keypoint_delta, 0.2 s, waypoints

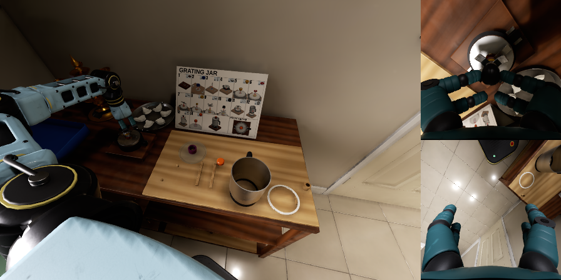R 421 146 23, 0 100 0, -48 0 88, 112, tips 19 -66 131, 19 66 131, -19 66 131, -19 -66 131. L -351 510 515, 0 100 0, -58 0 81, 21, tips 19 18 109, 19 -19 109, -19 -13 106, -19 13 106. Base. Head 33 49. Camera 626, 0 75 66, 100 0 0

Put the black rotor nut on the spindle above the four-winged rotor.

R501500500498500500498500500i500500500m500500500r500500500 L503501489527500492477500508t500496499i500506497m500500501r500500500 B500500500
